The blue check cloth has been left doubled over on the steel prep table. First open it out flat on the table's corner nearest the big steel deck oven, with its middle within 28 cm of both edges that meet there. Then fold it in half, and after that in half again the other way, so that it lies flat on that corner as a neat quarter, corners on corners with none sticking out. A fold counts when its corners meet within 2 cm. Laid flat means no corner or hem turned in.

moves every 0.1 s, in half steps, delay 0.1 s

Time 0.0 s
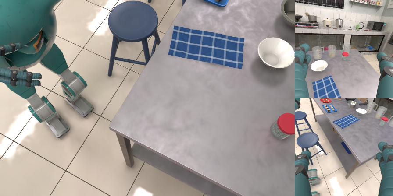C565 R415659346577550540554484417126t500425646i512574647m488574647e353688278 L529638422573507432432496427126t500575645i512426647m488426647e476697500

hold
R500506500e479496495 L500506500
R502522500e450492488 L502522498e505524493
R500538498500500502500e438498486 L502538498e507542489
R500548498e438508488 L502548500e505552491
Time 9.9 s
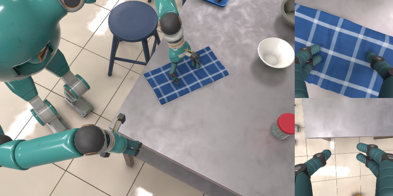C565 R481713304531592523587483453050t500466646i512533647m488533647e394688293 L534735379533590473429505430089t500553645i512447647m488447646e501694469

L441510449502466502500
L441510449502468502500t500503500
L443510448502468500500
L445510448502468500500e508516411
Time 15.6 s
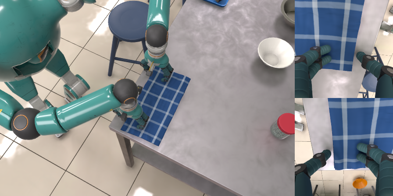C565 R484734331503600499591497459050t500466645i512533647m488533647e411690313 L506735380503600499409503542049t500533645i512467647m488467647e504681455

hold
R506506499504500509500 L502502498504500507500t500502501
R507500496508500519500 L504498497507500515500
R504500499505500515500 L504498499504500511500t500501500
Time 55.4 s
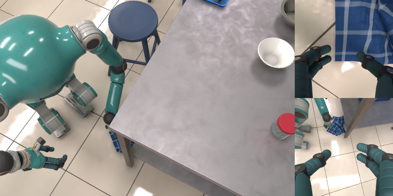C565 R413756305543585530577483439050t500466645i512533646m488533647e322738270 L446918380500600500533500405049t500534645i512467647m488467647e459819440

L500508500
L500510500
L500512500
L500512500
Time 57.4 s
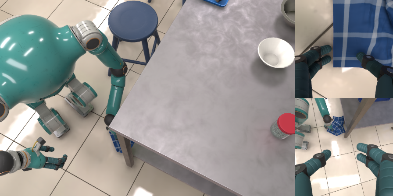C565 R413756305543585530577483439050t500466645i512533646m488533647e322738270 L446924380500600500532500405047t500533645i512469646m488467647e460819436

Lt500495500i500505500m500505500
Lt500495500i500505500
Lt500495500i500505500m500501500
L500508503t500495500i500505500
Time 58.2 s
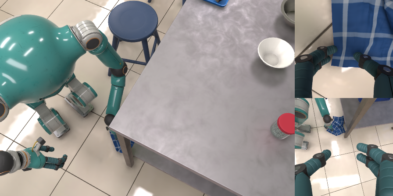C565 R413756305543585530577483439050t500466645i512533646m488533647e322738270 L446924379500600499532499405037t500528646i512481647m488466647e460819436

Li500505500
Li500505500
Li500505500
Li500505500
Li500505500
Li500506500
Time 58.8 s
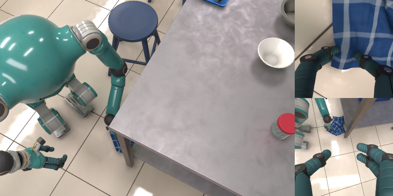C565 R413756305543585530577483439050t500466645i512533646m488533647e322738270 L446924380500600500533500405035t500529646i512486647m488467647e460819436

Lm500499500
Li500506499
Li500507499
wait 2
Li500507499
hold
Li500507499
L501508499i500507499
hold
Li500508499
Lt500497499i500504498m500501500
Lt500492498i500507497m500505499
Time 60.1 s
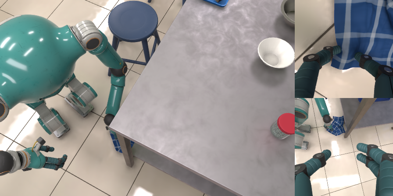C565 R413756305543585530577483439050t500466645i512533646m488533647e322738270 L446924380500600501533501406034t500529646i512489648m488466647e460819436

Lt500488497i500511496m500509499
Lt500488497i500511496m500509499
Lt500491497m500510499
Lt500494498i500506498m500510499
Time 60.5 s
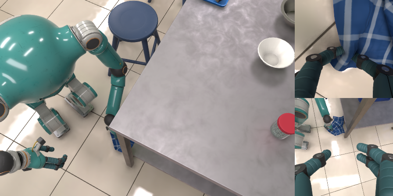C565 R413756305543585530577483439050t500466645i512533646m488533647e322738270 L446925380500600501533501405018t500519643i512498644m488468646e460819436

Lt500496499m500510499
hold
Lt500497500i500504499m500510499
Lt500496499m500511499
L503500494t500495499i500505499
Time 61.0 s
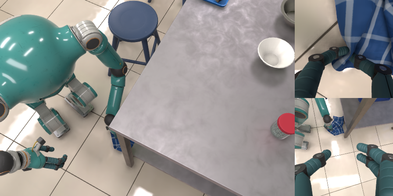C565 R413756305543585530577483439050t500466645i512533646m488533647e322738270 L446925381500600501532501405012t500515643i512501644m488470646e460819436

L503498494i500506498m500511499
L500498500t500494498i500507497m500507499
L499496501t500493498i500509497m500505499
hold
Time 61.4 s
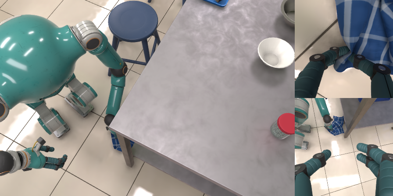C565 R413756305543585530577483439050t500466645i512533646m488533647e322738270 L446925380500600500532500405006t500514643i512501645m488481645e460819436

Lt500492498m500503500
hold
L500498500t500491497m500502500
Lm500502499
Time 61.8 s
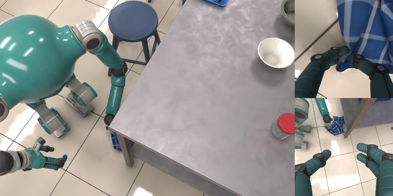C565 R413756305543585530577483439050t500466645i512533646m488533647e322738270 L446924380500600500533500405003t500513644i512501646m488485644e460819436

Lm500502499
Lt500491497
L500498500
L500496500m500501500
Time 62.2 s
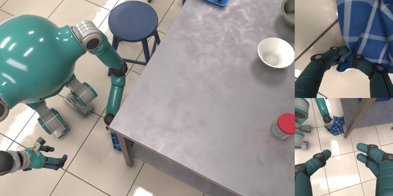C565 R413756305543585530577483439050t500466645i512533646m488533647e322738270 L446924380500600500533500405001t500512644i512501647m488486644e460819436

L500494500t500491496
L500494500m500501500
L501492501
L500486500m500501500
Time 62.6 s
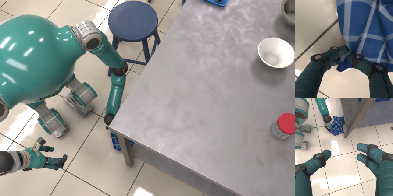C565 R413756305543585530577483439050t500466645i512533646m488533647e322738270 L446923380500600500533500405001t500512644i512500647m488487644e461818437

L500478500
L500470500t500491496
L500462500
L499454499
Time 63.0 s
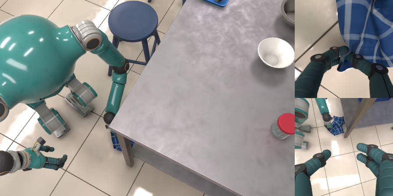C565 R413756305543585530577483439050t500466645i512533646m488533647e322738270 L446917380500600500533500405001t500512644i512500647m488488644e462817440

L500446500
L500444500
L500448500
L500460500
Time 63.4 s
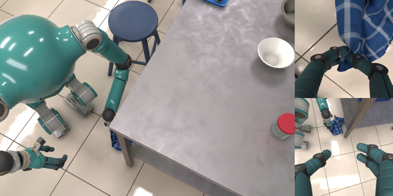C565 R413756305543585530577483439050t500466645i512533646m488533647e322738270 L446905380500600500533500405001t500512644i512500647m488488644e466815444

L500474500
L499488499
hold
L500500500
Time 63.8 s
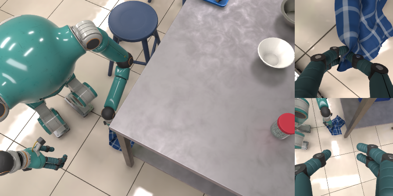C565 R413756305543585530577483439050t500466645i512533646m488533647e322738270 L446900380500600500533500405001t500512644i512500647m488488644e468814446

hold
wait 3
R500496500 L501496499
R499486501e499488501 L501486499e494488503
R499472501e499474504 L501474499e490474504
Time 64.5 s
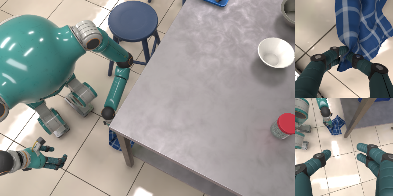C565 R413756305543585530577483439050t500466645i512533646m488533647e322738270 L446900380500600500533500405001t500512644i512500647m488488644e468814446

R499460501499500499500e497464506 L501462499e489462503
R500454500e500462506 L500454500e492456503
R500446500e504458504 L500446500e494452506
R500450500e503458506 L501452499e494452503
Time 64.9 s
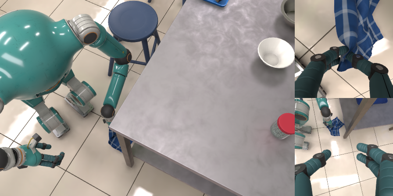C565 R412746305543585530577482439050t500466645i512533646m488533647e322731271 L446890380500600500533500405001t500512644i512500647m488488644e466807447

R500460500e499460507 L501460499499500499500e493454502
R500462500e499460507 L500460500e493454502
R500458500e499460507 L500460500e494454500
R500458500e499460507 L501458499e494454500
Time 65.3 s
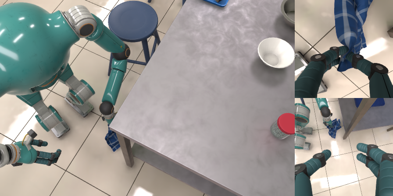C565 R412736305543585530577482439050t500466645i512533646m488533647e322722272 L447881379501600499533499405001t500512644i512500647m488488644e464796447

R500462500e499462507 L500460500e493456499
R500462500e499462507 L500462500e494456500
R500462500e499464507 L500464500e494456497
R500462500e500464506 L499460501e494456500
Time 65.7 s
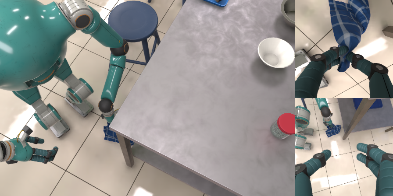C565 R412727305543585530577482439050t500466645i512533646m488533647e322713274 L447872379501600499532499405001t500512644i512500647m488488644e463786447

R501460499e500462506 L499458501e494456500
R501460499e500462506 L499460501e496456499
R500462500e500462506 L499462501e496456499
R500462500e501462504 L499460501501500501500e496458499
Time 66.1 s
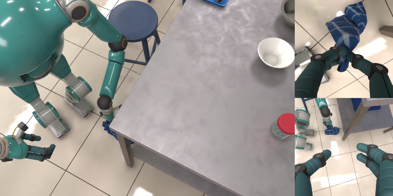C565 R413719305544585530577482439050t500466645i512533646m488533647e322705275 L447863379501600499533499405001t500512644i512500647m488488644e462777447

R501462499e501464504 L499462501e496460499
R501468499e501468504 L499468501e496460499
R500476500e499472504 L499476501e494462497
R500488500e500484503 L499486501e496476499
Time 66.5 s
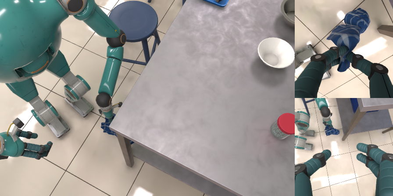C565 R413711305543585530577482439050t500466645i512533646m488533647e322697276 L446855380500600500532500405001t500512644i512500647m488488644e461768447

R500498500501500501500
hold
hold
hold
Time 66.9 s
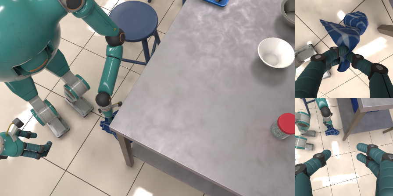C565 R413711305543585530577483439050t500466645i512533646m488533647e322696276 L446854380500600500532500405001t500512644i512500647m488488644e461765446

hold
hold
hold
hold
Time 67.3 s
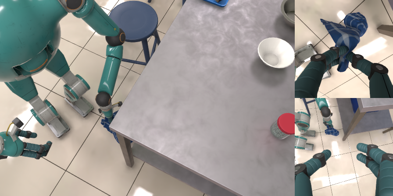C565 R413710305543585530577483439050t500466645i512533646m488533647e322695276 L446854380500600500533500405001t500512644i512500647m488488644e461765446

hold
hold
hold
hold
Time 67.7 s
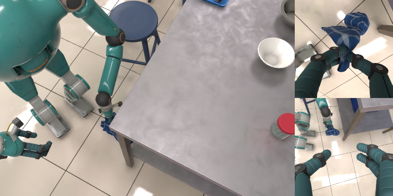C565 R413710305543585530577483439050t500466645i512533646m488533647e322695276 L446854380500600500533500405001t500512644i512500647m488488644e461765446

hold
hold
hold
hold
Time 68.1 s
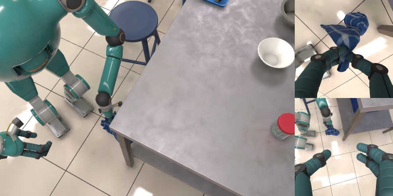C565 R413710305543585530577483439050t500466645i512533646m488533647e322695276 L446854380500600500533500405001t500512644i512500647m488488644e461765446

hold
hold
hold
hold
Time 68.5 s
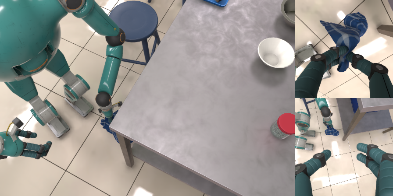C565 R413710305543585530577483439050t500466645i512533646m488533647e322695276 L446854380500600500533500405001t500512644i512500647m488488644e461765446

hold
hold
hold
hold
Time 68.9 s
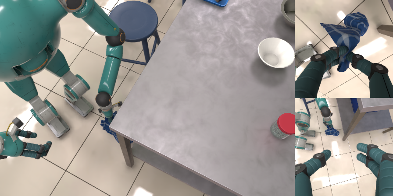C565 R413710305543585530577483439050t500466645i512533646m488533647e322695276 L446854380500600500533500405001t500512644i512500647m488488644e461765446

hold
hold
hold
hold
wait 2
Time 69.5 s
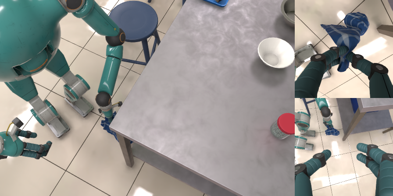C565 R413710305543585530577483439050t500466645i512533646m488533647e322695276 L446854380500600500533500405001t500512644i512500647m488488644e461765446

hold
hold
hold
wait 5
L500496503500506500500
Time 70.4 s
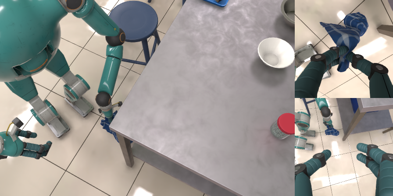C565 R413710305543585530577483439050t500466645i512533646m488533647e322695276 L446854380500600500533500405001t500512644i512500647m488488644e461765446

L503488506500514500500
L507478510500528500500
L510470513501540501500
L513464515501550501500
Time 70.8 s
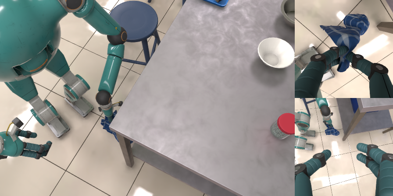C565 R413710305543585530577483439050t500466645i512533646m488533647e322695276 L447851382500600500517500402001t500512644i512500647m488488644e466762448

L514462520500556500500
L516460521500558500500
L513458521501556501500
L514458520501556501500
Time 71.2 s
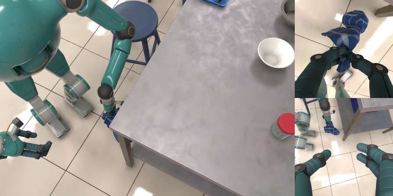C565 R413710305543585530577483439050t500466645i512533646m488533647e322695276 L450843385500600500481500402000t500512644i512500647m488488644e474756450

L514458520500558500500
L514458517500558500500
L513458515500556500500
L513458515501556501500
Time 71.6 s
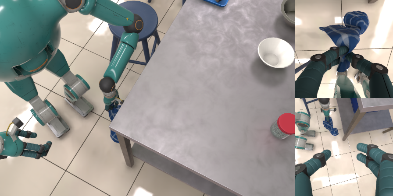C565 R413710305543585530577483439050t500466645i512533646m488533647e322695276 L453834389500600500441500419000t500511644i512500647m488488644e483747452

L512458514501558501500
L513452513500558500500
L511446511500556500500
L511442508501558501500
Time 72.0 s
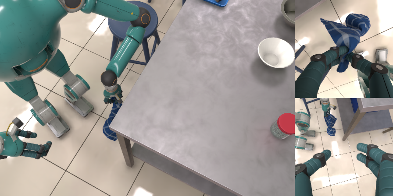C565 R413710305543585530577483439050t500466645i512533646m488533647e322695276 L455824392500600500412500452000t500511644i512500647m488488644e491737452

L511440503501558501500
L510438501500556500500
L507436498500556500500
L506434494501556499500
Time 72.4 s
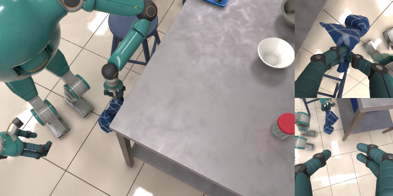C565 R413710305543585530577483439050t500466645i512533646m488533647e322695276 L458811394500600500400500493000t500511644i512500647m488488644e498726452

L504432490501550499500e522448480
L501420482501534501500
L500406475501518501500
R500500500 L495402470500510500500
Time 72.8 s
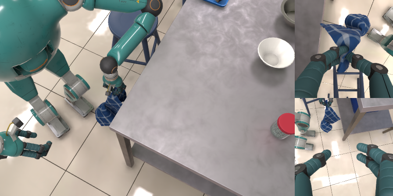C565 R413710305543585530577483439050t500466645i512533646m488533647e322695276 L459795391500600500404500529000t500511644i512500647m488488644e502715448

L494402466500508500500
L494402466501508501500
L492400468501510501500
L494400472500508500500
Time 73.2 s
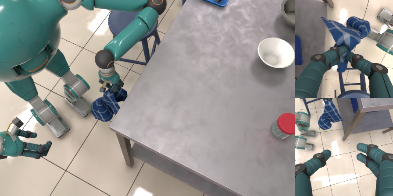C565 R413710305543585530577483439050t500466645i512533646m488533647e322695276 L458773385500600500407500536000t500511644i512500647m488488644e505706442

L497400477500506500500e508444472
L500398483500506500500
L503396489
L504398493501502501500
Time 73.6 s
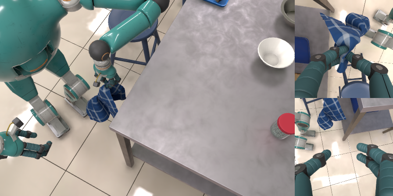C565 R413710305543585530577483439050t500466645i512533646m488533647e322695276 L457751380501600500409501541000t500511644i512500647m488488644e507694435

L504396493501502501500
L504398493499504499500e497444492
L507398493497504494500e496442490
L508398491493506487500e491446483
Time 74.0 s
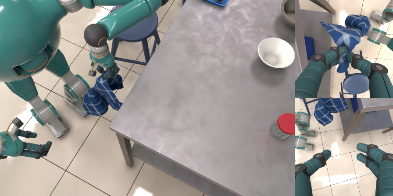C565 R413710305543585530577483439050t500466645i512533646m488533647e322695276 L458728378501600499410501543000t500511644i512500647m488488644e507682433

L510398490487510479500e489434489
L511398491485510475500e480412500
L511400491484510473500e476412507
L513398490484510473500e473418513
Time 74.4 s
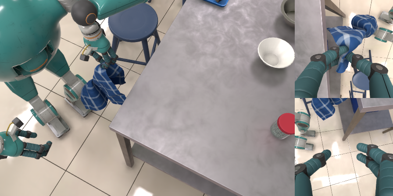C565 R413710305543585530577483439050t500466645i512533646m488533647e322695276 L461705376515598491414517548000t500511644i512500647m488488644e504666432

L513398490485510475500e471422519
L513400490485512475500e473438513
L513400490484512473500e479454505
L511400489478514471500e482464505
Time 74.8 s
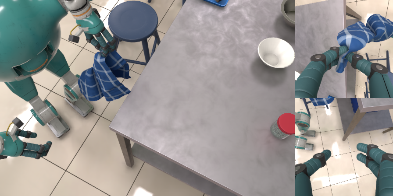C565 R413710305543585530577483439050t500466645i512533646m488533647e322695276 L464683373532592477424539552000t500511644i512500647m488488644e498650435

L508400489473518468500
L508402489470520468500
L510402487468520467500
L515406484468520467500e493490527
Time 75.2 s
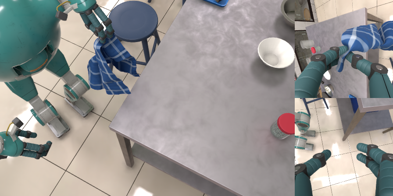C565 R413710305543585530577483439050t500466645i512533646m488533647e322695276 L467658370549573453445568549000t500511644i512500647m488488644e494643438

L522412477468522467500
L543430464471528475500
L564454451477532483500
L574478449484532488500
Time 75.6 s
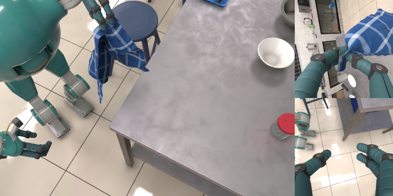C565 R412710305543585530577483439050t500466645i512533646m488533647e322695276 L472641364552552432468585541000t500511644i512500647m488488644e495645444

L571492452487528490500
R500500500 L553498462491520494500
L532500475494512497500
L514502488497506497500
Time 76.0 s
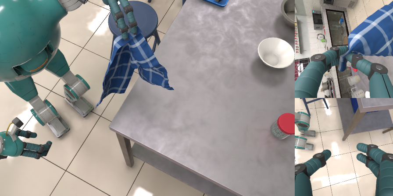C565 R413710305543585530577483439050t500466645i512533646m488533647e322695276 L487638353539542418482591538000t500511644i512500647m488488644e499656452

L504502499499502499500
hold
hold
hold
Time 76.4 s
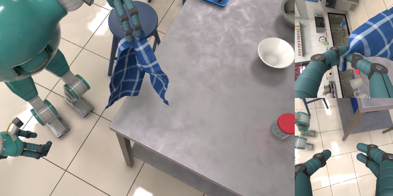C565 R413710305543585530577483439050t500466645i512533646m488533647e322695276 L488638352538541417483591537000t500511644i512500647m488488644e499657453

E503494
E512473
E526441
E541407
